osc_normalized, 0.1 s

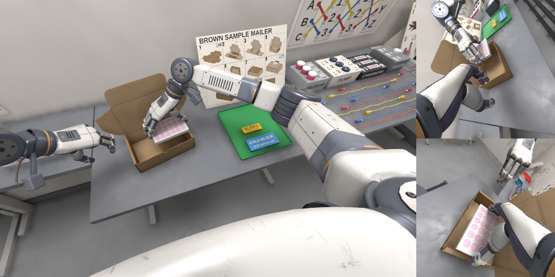R 546 -10 107, 0 0 -100, -20 98 0, 96, tips 15 -26 116, 21 114 119, 4 113 121, -12 112 118, -28 106 101. L 479 201 147, 18 1 -98, -35 94 -6, 45, tips 15 -17 125, 24 -77 125, 6 -77 125, -10 -40 66, -22 -39 60. Base. Head -19 55. Camera 119 -23 613, 55 -18 -82, -32 -95 0

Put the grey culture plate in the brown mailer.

[-0.003, 0.030, -0.003, 0.000, 0.000, 0.000, -1.00, 0.000, 0.000, 0.000, 0.000, 0.000, 0.000, 0.000, 0.000, 0.000, 0.000, 0.000, 0.000, 0.000, 0.000, 0.000, 0.000, 0.000, 0.000, 0.000, 0.000, 0.000, 0.05, 0.000, 0.000, 0.000, 0.000, 0.000, 0.000, 0.000, 0.000, 0.000, 0.000, 0.000, 0.000, 0.000, 0.000, 0.000, 0.000, 0.000, 0.000, 0.000, 0.000]
